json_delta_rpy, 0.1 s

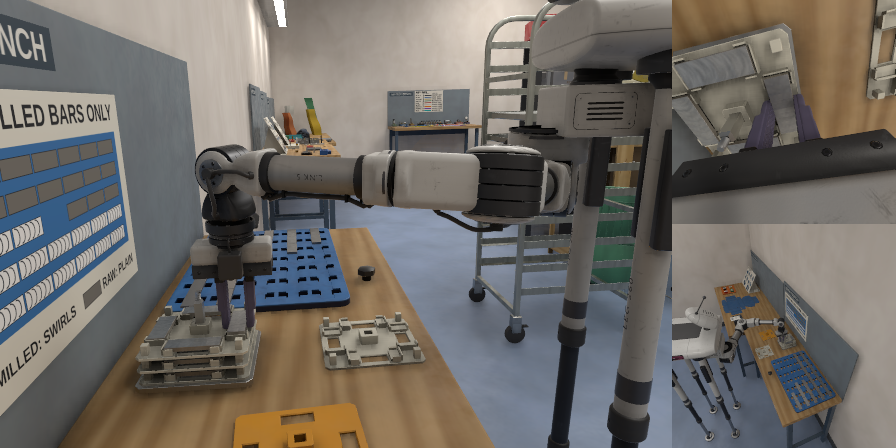R 728 292 68, 0 0 -100, -97 -26 0, 24. Base. Camera 462 926 377, 17 -95 -24, -99 -17 -3

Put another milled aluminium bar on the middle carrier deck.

{"arm": {"grip": 0.15}}
